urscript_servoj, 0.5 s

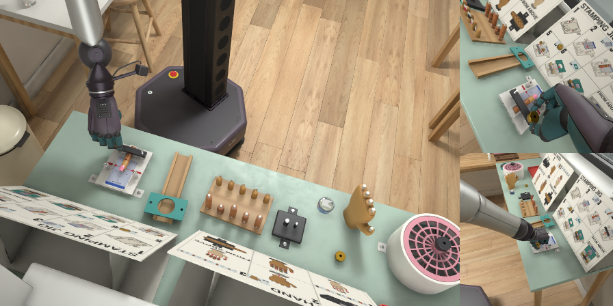R joints 3 66 32 94 31 -6 -79, 551 262 54, 1 0 -100, 64 77 1, 9, tips 9 30 125, 21 62 125, 6 45 69, -10 42 62, -21 41 56. Torso joints 747. Base. Camera 848 812 942, -45 -30 -84, -64 76 7
servoj([0.0528, 1.1592, 0.5608, 1.6401, 0.5458, -0.1063, -1.3732])
rq_move(232)
set_thumb([0.009, 0.030, 0.125])
set_index([0.021, 0.062, 0.125])
set_middle([0.006, 0.045, 0.069])
set_ring([-0.010, 0.042, 0.062])
set_little([-0.021, 0.041, 0.056])
set_torso([0.747])
set_base([0.000, 0.000, 0.0000])

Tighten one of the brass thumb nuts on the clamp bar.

servoj([0.0519, 1.1583, 0.5605, 1.6415, 0.5466, -0.1076, -1.3725])
rq_move(218)
set_thumb([0.018, 0.025, 0.123])
set_index([0.015, 0.068, 0.125])
set_ring([-0.010, 0.042, 0.061])
